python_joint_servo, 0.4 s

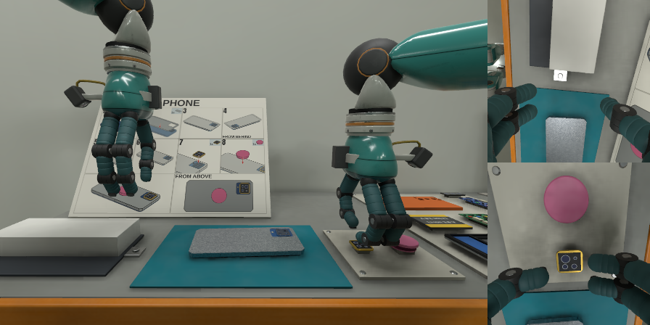R joints 89 57 -66 98 86 -90 -120, 507 -174 29, 0 -1 -100, -100 0 0, 34, tips 0 -26 129, 12 25 130, -12 25 130. L joints 130 57 -113 92 -62 70 53, 523 162 112, -1 1 -100, 100 4 -1, 63, tips 0 40 145, 12 -40 147, -12 -40 146. Torso joints 442. Base. Head 0 8. Camera 197 0 182, 99 0 -14, 0 -100 0
right.servo_j([1.551, 1.001, -1.145, 1.712, 1.500, -1.572, -2.097])
right.gripper.move(0.034)
right.move_thumb(0.000, -0.026, 0.129)
right.move_index(0.012, 0.025, 0.130)
right.move_middle(-0.012, 0.025, 0.130)
left.servo_j([2.272, 0.995, -1.964, 1.607, -1.078, 1.225, 0.919])
left.gripper.move(0.063)
left.move_thumb(0.000, 0.040, 0.145)
left.move_index(0.012, -0.040, 0.147)
left.move_middle(-0.012, -0.040, 0.146)
torso.move(0.442)
base.move(0.000, 0.000, 0.000)
head.move(-0.001, 0.141)

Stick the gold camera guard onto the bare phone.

right.servo_j([1.522, 0.993, -1.156, 1.707, 1.473, -1.545, -2.101])
left.gripper.move(0.062)
